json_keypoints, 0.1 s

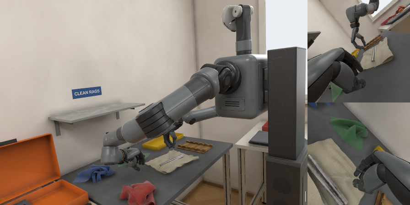R 493 -7 69, -14 -3 -99, 97 19 -14, 6, tips 17 36 122, 25 58 124, 6 60 124, -14 60 121. L 466 282 61, 12 -46 -88, -22 85 -48, 19, tips 16 -29 124, 25 -65 124, 6 -65 124, -14 -65 121. Base. Camera -297 927 502, 69 -71 -13, -72 -69 -8
{"right": {"points": [510.0, -2.9, 187.8, 480.6, -9.5, 70.9, 506.3, -4.3, 67.1], "thumb": [17.3, 36.2, 122.5], "index": [24.5, 58.5, 124.2], "middle": [5.6, 59.9, 124.2], "ring": [-13.8, 60.4, 121.0]}, "left": {"points": [451.5, 338.0, 166.6, 461.4, 299.0, 51.8, 469.9, 265.5, 70.7], "thumb": [16.3, -28.8, 123.5], "index": [25.1, -65.0, 124.4], "middle": [5.6, -64.6, 124.5], "ring": [-14.2, -65.4, 121.4]}, "base": [0.0, 0.0, 0.000]}

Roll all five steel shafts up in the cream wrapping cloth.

{"right": {"points": [504.7, 22.6, 181.1, 477.6, 18.9, 63.4, 506.8, 21.6, 60.3], "thumb": [17.1, 33.7, 123.0], "index": [24.6, 59.6, 124.4], "middle": [5.6, 59.9, 124.3], "ring": [-14.2, 60.3, 121.1]}, "left": {"points": [451.6, 338.2, 166.6, 461.5, 299.3, 51.8, 470.1, 265.5, 70.8], "thumb": [16.4, -28.6, 123.5], "index": [25.6, -65.0, 124.4], "middle": [5.6, -64.9, 124.3], "ring": [-14.7, -65.4, 121.4]}}
